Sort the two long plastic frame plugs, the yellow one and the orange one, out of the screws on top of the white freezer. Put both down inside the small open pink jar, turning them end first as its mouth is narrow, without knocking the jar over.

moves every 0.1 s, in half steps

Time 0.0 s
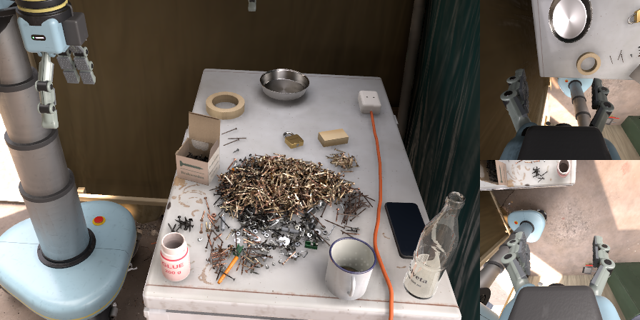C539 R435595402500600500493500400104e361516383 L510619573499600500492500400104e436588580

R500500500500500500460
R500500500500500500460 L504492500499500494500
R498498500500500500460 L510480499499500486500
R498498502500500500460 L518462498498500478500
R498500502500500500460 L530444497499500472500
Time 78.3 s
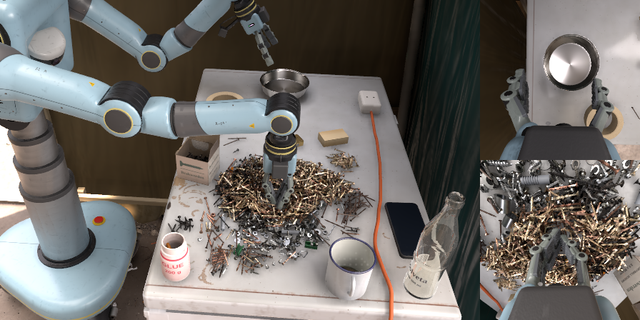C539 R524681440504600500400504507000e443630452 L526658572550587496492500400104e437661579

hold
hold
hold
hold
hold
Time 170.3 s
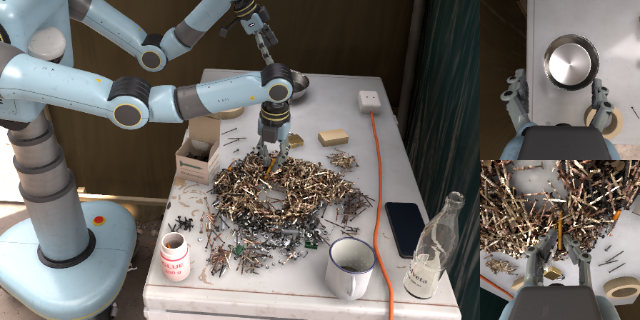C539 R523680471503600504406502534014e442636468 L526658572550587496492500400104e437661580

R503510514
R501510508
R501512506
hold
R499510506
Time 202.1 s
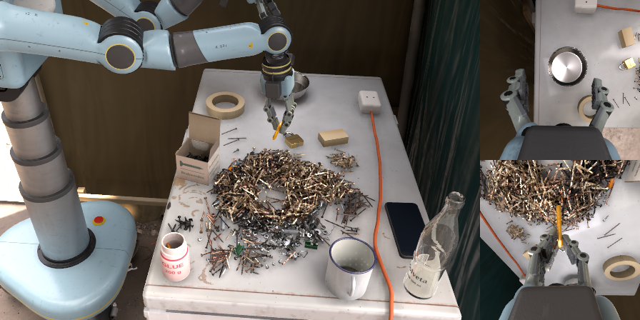C539 R527659481514599497407514533005e440606476 L526636572549587496492500400104e435636580

hold
hold
hold
hold
hold
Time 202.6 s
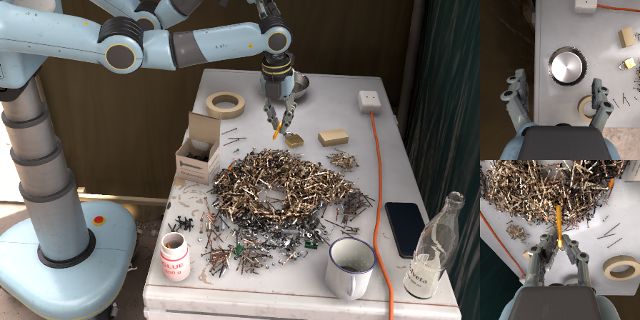C539 R527659481514599497407514533005e440606476 L526636572549587496492500400104e435636580

hold
hold
hold
hold
hold
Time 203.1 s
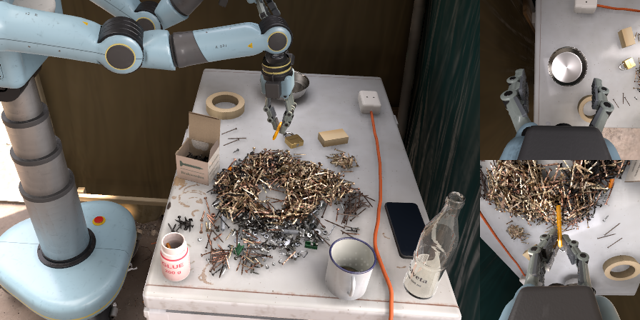C539 R527659481514599497407514533005e440606476 L526636572549587496492500400104e435636580

hold
hold
hold
hold
hold
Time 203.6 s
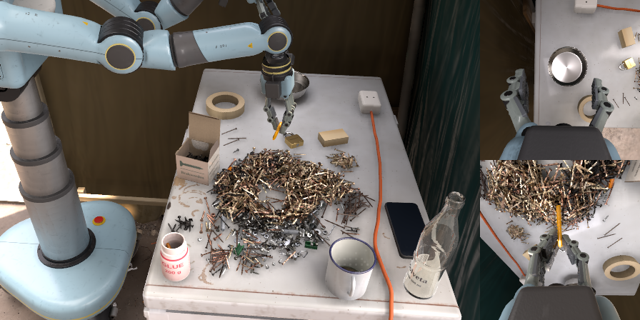C539 R527659481514599497407514533005e440606476 L526636572549587496492500400104e435636580

hold
hold
hold
hold
hold
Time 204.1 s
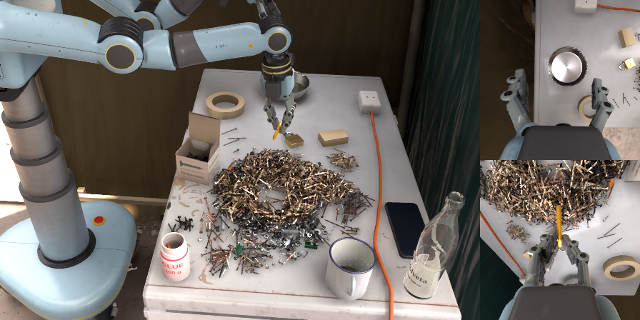C539 R527659481514599497407514533005e440606476 L526636572549587496492500400104e435636580

hold
hold
hold
hold
hold
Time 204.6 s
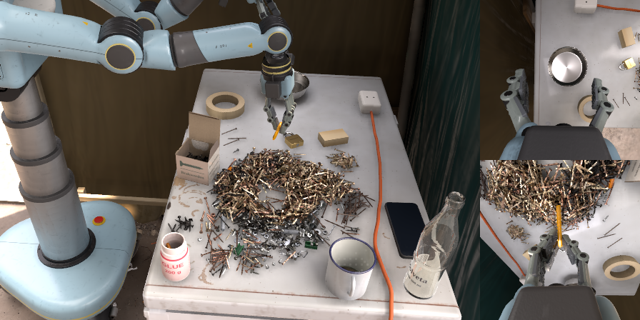C539 R527659481514599497407514533005e440606476 L526636572549587496492500400104e435636580

R496492496506502497500
R490484485511504493500
R479480468517506490500 L498498500
R471478453519506488500
R464478442521506488500
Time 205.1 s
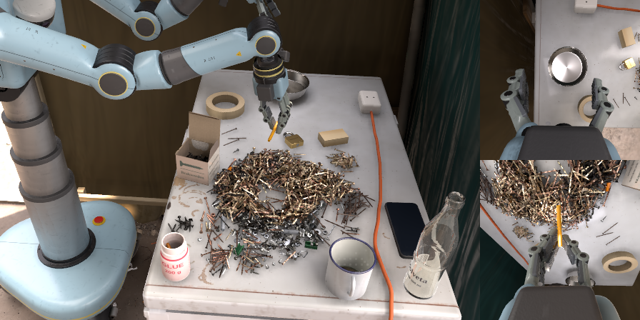C539 R525655477520598505409517537005e435622471 L526636572549587496492500400104e435636580

R462480440521506488500
R460482437521506488500
R460484437521506490500
R460486437521506490500
R460486437521506488500
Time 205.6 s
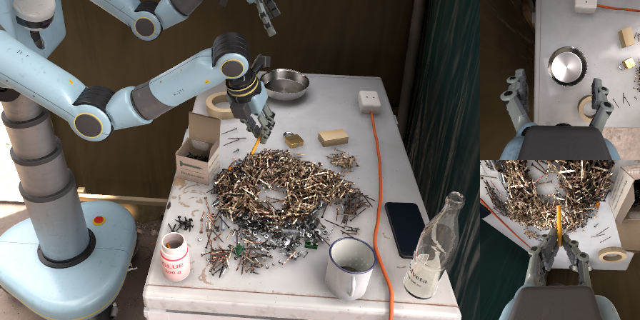C539 R514650459533592523413520546005e425636454 L526636572549587496492500400104e435636580

R461486435521506488500
R461486435523506488500
R461488435523506488500
R461488435523506490500
R460488437523504490500
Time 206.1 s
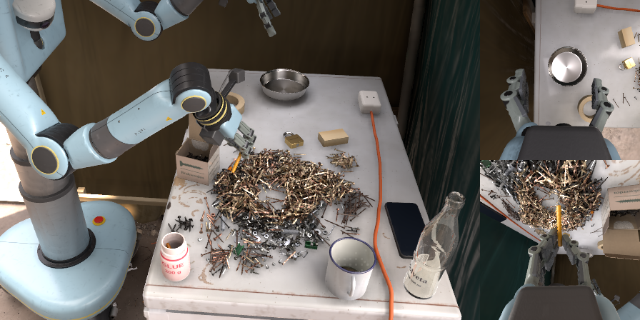C539 R503647443544581538418519554005e411643430 L526636572549587496492500400104e435636580

R460488437523504488500
R460488437523504488500
R461488435523506488500
R461490435521504490500
R460492437521504490500
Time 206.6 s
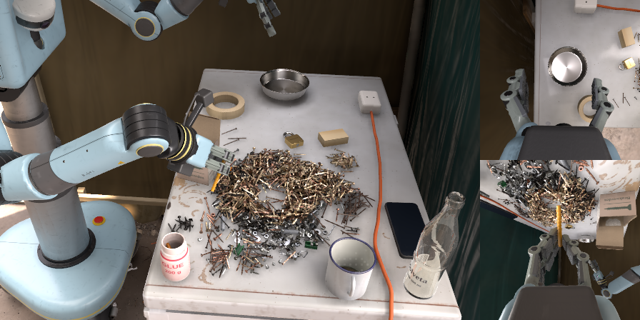C539 R493644427553567552422515560005e391639407 L526636572549587496492500400104e435636580

R460492437523504490500
R460492437523504488500
R458492437523504488500
R458492437523504490500
R460494437523502490500
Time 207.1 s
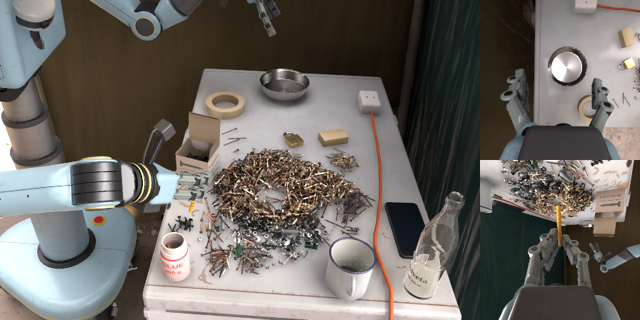C539 R482642411560550562425509565005e371628391 L526636572549587496492500400104e435636580

R462496440523502490500
R465498448523502490500
R470500457523502490500
R479504470521500492500
R488506483517500494500
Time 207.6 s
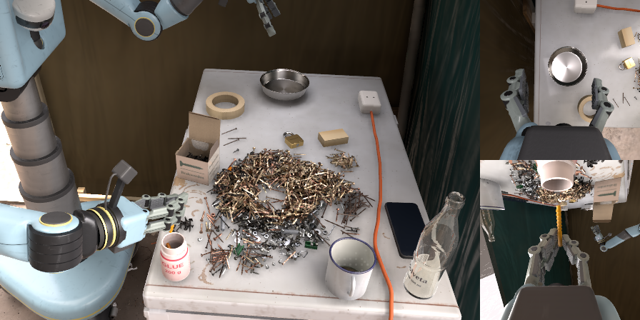C539 R474642398564531570426501567005e363622387 L526636572550587496492500400104e435636580

R494504495
R498502500
R500500502500500500500
hold
hold
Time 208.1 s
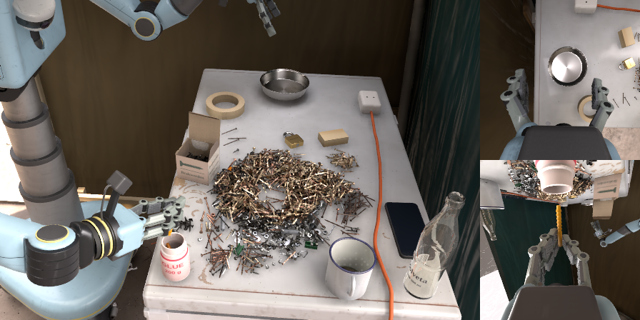C539 R474642397565528571426500567005e364623388 L526636572549587496492500400104e435636580

hold
hold
hold
hold
hold
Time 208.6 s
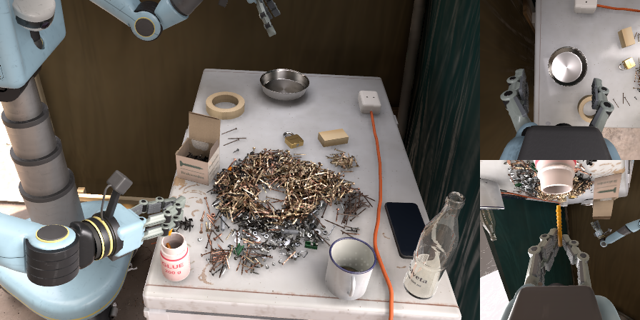C539 R474642397565528571426500567005e364623388 L526636572549587496492500400104e435636580

hold
hold
hold
hold
hold
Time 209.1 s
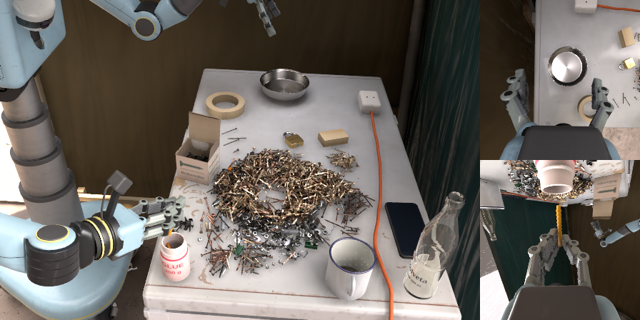C539 R474642397565528571426500567005e364623388 L526636572549587496492500400104e435636580

hold
hold
R500504500
R500512500
R500520500
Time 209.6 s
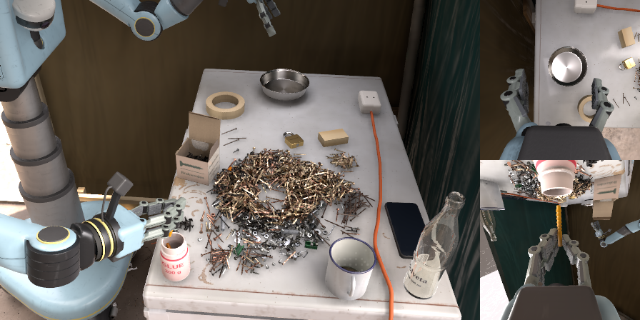C539 R474644397565528571426500567005e364624388 L526636572549587496492500400104e435636580

R500528500
R498532502
R498532502
R498528500
R498524500
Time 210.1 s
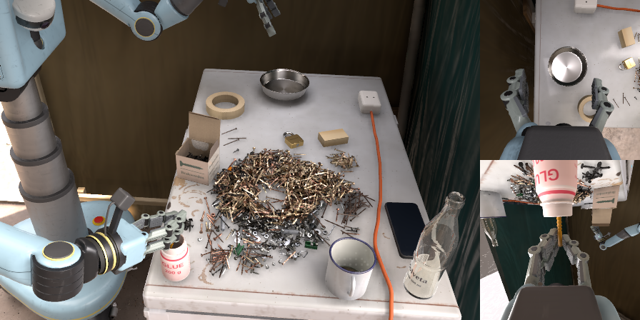C539 R474652397565527571426500567005e365628391 L526636572549587496492500400104e435636580

R498518498
R498510500
R500504500
hold
hold
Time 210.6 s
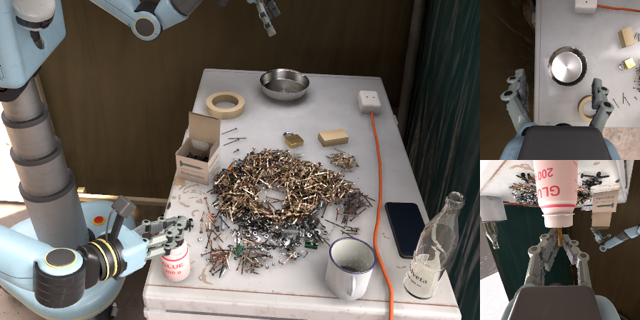C539 R474654396565528571426500567005e366630392 L526636572549587496492500400104e435636580

hold
hold
hold
R498498500
hold
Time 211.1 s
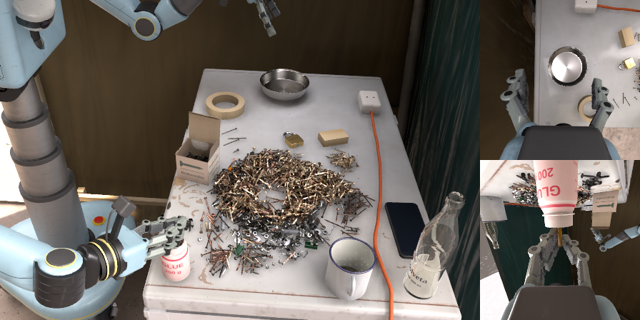C539 R474654396565528571426500567005e366630392 L526636572549587496492500400104e435636580

R498498502
hold
hold
hold
hold
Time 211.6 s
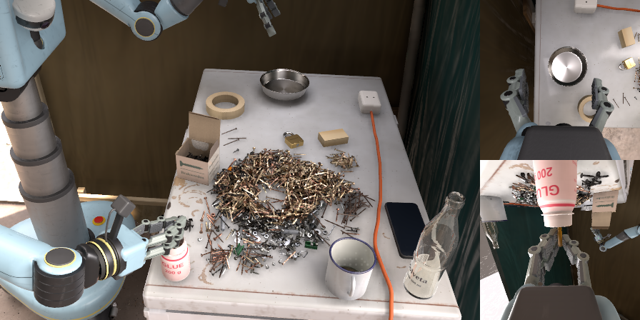C539 R473654396565528571426500567005e366630392 L526636572549587496492500400104e435636580

hold
hold
hold
hold
hold
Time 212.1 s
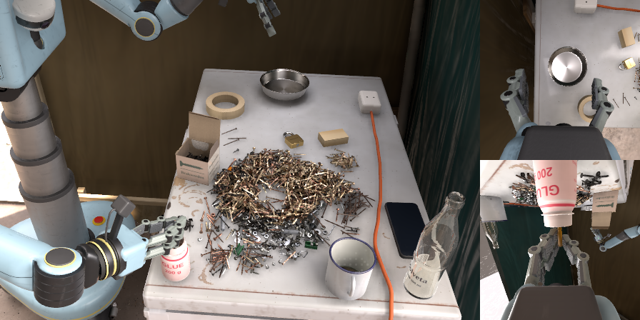C539 R473654397565528571426500567005e366630392 L526636572549587496492500400104e435636580

hold
hold
hold
hold
hold
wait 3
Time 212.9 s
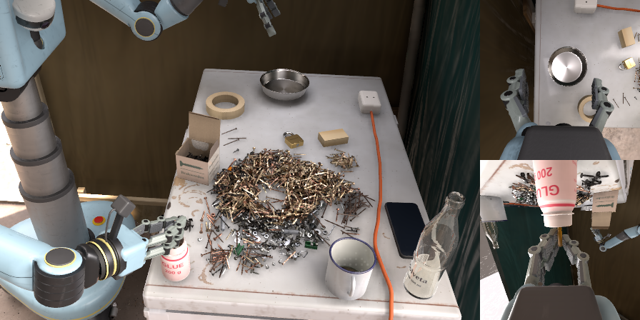C539 R473654397565528571426500567005e366630392 L526636572549587496492500400104e435636580

hold
hold
hold
hold
hold
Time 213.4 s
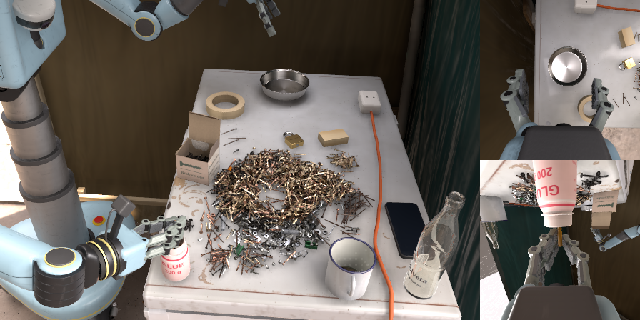C539 R473654397565528571426500567005e366630392 L526636572549587496492500400104e435636580

hold
hold
hold
hold
hold
hold
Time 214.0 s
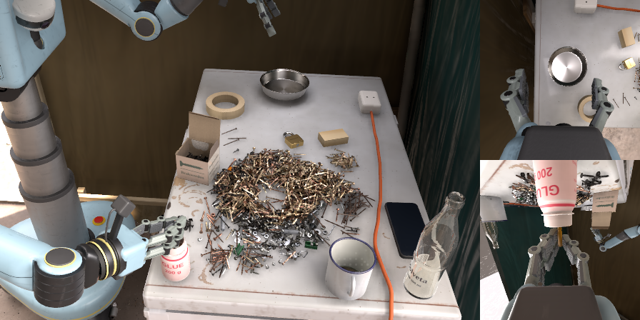C539 R473654397565528571426500567005e366630392 L526636572549587496492500400104e435636580

hold
hold
hold
hold
hold
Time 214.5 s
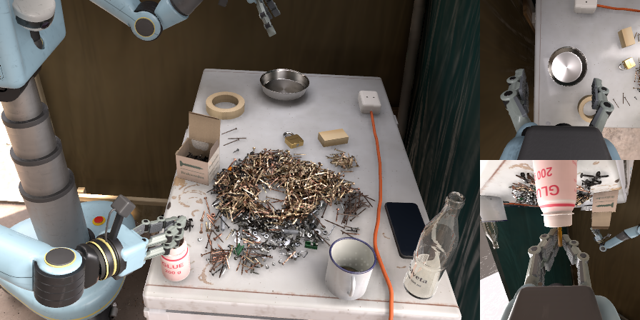C539 R473654397565528571426500567005e366630392 L526636572549587496492500400104e435636580

hold
hold
hold
hold
hold
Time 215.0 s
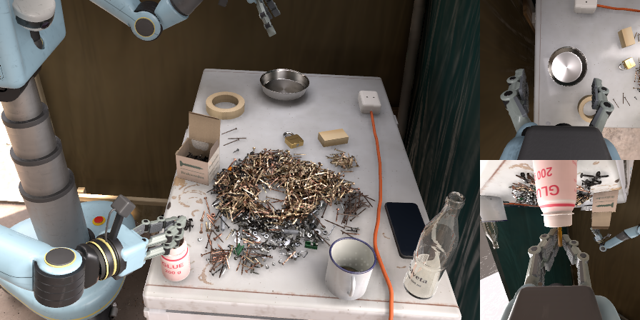C539 R473654397565528571426500567005e366630392 L526636572549587496492500400104e435636580

hold
hold
hold
hold
hold
